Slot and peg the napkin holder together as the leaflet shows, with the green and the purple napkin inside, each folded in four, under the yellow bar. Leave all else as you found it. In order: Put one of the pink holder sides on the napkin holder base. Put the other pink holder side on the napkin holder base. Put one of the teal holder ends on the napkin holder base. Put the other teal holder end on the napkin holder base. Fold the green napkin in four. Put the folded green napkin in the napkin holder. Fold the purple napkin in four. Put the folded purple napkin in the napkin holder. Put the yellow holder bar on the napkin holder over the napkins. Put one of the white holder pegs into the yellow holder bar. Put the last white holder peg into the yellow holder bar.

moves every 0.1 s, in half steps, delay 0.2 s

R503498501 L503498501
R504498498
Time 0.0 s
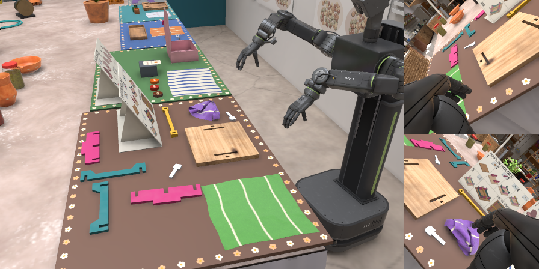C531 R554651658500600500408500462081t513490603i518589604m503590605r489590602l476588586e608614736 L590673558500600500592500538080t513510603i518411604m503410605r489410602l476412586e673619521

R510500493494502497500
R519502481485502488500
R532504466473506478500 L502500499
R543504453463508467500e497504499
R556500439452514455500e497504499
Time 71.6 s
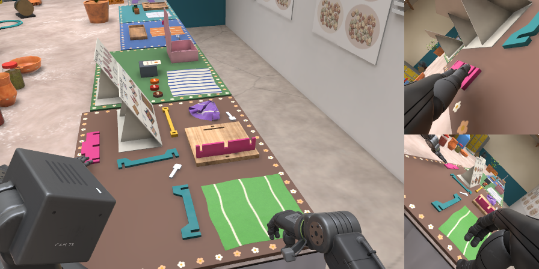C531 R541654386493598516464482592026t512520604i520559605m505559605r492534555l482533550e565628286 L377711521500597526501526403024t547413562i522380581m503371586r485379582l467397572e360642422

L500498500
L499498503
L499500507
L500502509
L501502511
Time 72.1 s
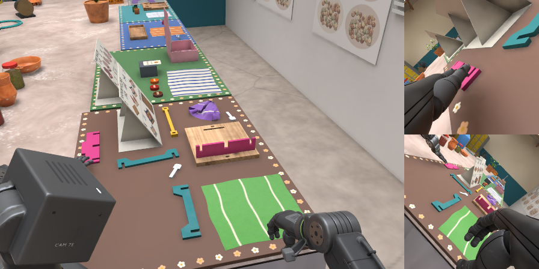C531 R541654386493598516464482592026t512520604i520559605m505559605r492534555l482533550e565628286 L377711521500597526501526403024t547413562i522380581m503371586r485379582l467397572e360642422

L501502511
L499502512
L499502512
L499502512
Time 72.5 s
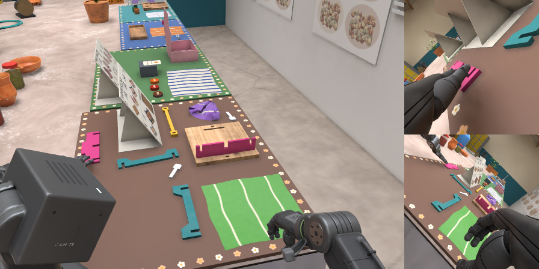C531 R541654386493598516464482592026t512520604i520559605m505559605r492534555l482533550e565628286 L377712523500597526501526403024t547413562i522380581m503371586r485379582l467397572e363642424

L501502511
L501502511
L499502512
L499502512
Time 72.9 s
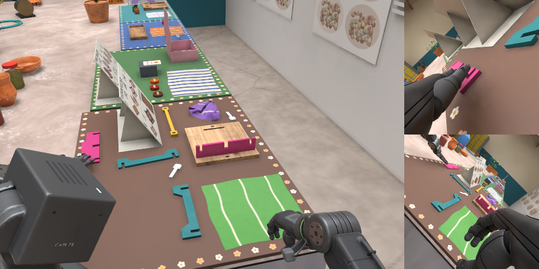C531 R541654386493598516464482592026t512520604i520559605m505559605r492534555l482533550e565628286 L377713526500597526501526403024t547413562i522380581m503371586r485379582l467397572e367644426

L499502512
L501502511
L501502511
L500504509
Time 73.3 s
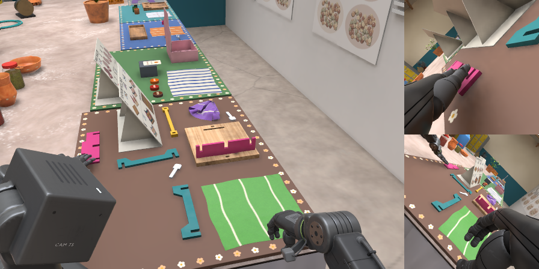C531 R541654386493598516464482592026t512520604i520559605m505559605r492534555l482533550e565628286 L377713528500597526501526403024t547413562i522380581m503371586r485379582l467397572e370645427

L499508507
L498510505
L499512503
L500512500
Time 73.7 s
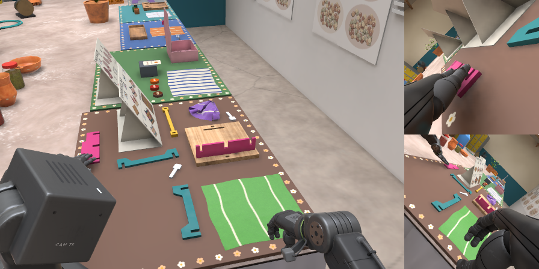C531 R541654386493598516464482592026t512520604i520559605m505559605r492534555l482533550e565628286 L377715530500597526501526403024t547413562i522380581m503371586r485379582l467397572e374650428

L501512497
L501510497
L499510498m500499499
L501512497
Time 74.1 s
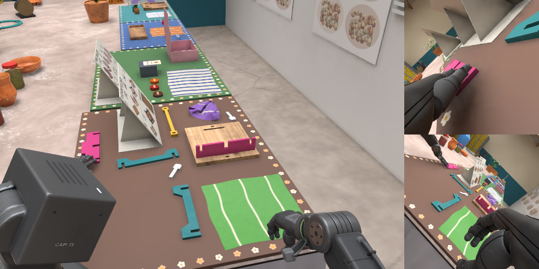C531 R541654386493598516464482592026t512520604i520559605m505559605r492534555l482533550e565628286 L377717531500597526501526403025t547413562i522380581m503371586r485379582l467397572e376652428

L501510497i500501501
L501498497500500500500i500501501m500501501
Li500501502m500502502
hold
